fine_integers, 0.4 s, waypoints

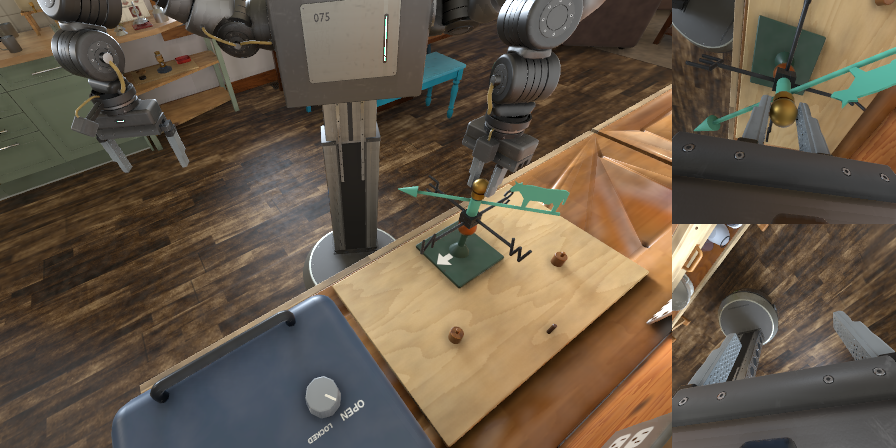R 378 -429 303, 0 0 -100, 0 -100 0, 110. L 459 227 235, 3 -5 -100, 85 52 0, 31. Camera 936 -57 679, -67 -2 -74, 5 100 -7
37850,-42889,30279,31415,-1,6,11000,45934,22668,23502,15113,26924,-387,3058

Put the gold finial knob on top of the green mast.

37920,-42929,30238,31420,-9,-5,11000,46220,22538,23383,26063,16899,-732,2433
